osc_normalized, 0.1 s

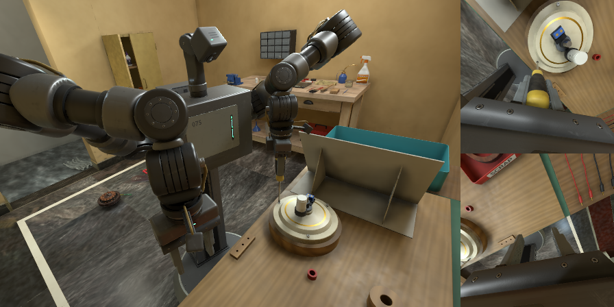R 489 -272 247, 1 0 -100, 0 -100 0, 56. L 349 110 224, 0 0 -100, 78 -62 0, 29. Base. Camera 783 -356 634, -74 47 -48, 57 82 -7

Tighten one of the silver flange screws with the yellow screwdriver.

[0.000, 0.000, 0.000, 0.000, 0.000, 0.000, -0.01, -0.002, 0.002, 0.000, 0.002, 0.004, -0.338, 1.00, 0.000, 0.000, 0.000]
